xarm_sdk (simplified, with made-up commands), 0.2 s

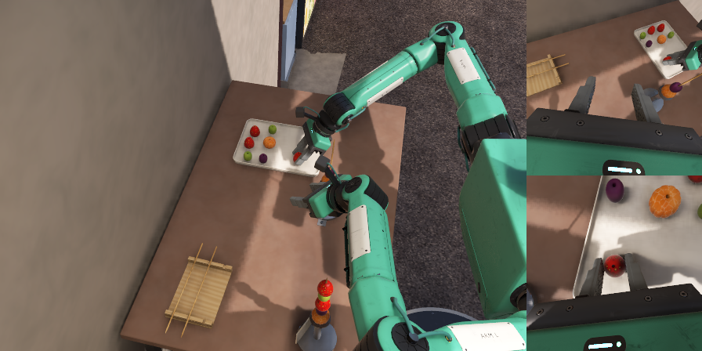R 516 -464 26, 52 10 -85, 18 -98 0, 31. L 521 -122 260, 51 -57 -65, -74 -67 0, 53. Base. Camera 608 678 1228, 1 -66 -75, -100 -2 0
right.set_servo_cartesian([516.2, -464.4, 26.0, -179.9, -31.7, 10.2])
right.set_gripper_position(241)
left.set_servo_cartesian([521.2, -121.8, 259.7, -180.0, -49.8, -47.9])
left.set_gripper_position(411)
base.move(0.0, 0.0, 0.0)

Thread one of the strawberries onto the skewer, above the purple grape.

right.set_servo_cartesian([516.9, -464.9, 36.4, -179.8, -31.7, 10.2])
right.set_gripper_position(232)
left.set_servo_cartesian([521.4, -121.8, 259.7, -180.0, -49.8, -47.9])
base.move(-0.1, 0.0, 0.0)
